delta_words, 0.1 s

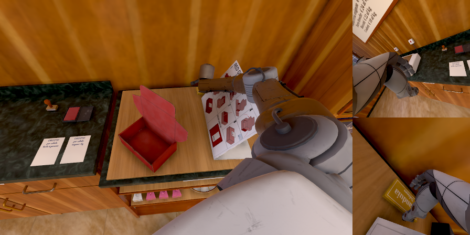R 200 678 833, 34 94 7, -10 -4 99, 81, tips 11 3 134, 25 99 136, 6 100 135, -11 101 131. L -665 320 63, -14 98 16, 65 21 -73, 40, tips 14 -22 134, 25 -79 136, 6 -78 135, -11 -79 132. Base. Head -36 50. Camera 721, 0 76 65, 100 0 0

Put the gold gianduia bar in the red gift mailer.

R down 3 tipaway 0 close 5t500499499i500501499m500501500r500500500 L near 1 tipaway 0 open 1t499500500i499500500m500500500r500500500 B500500500
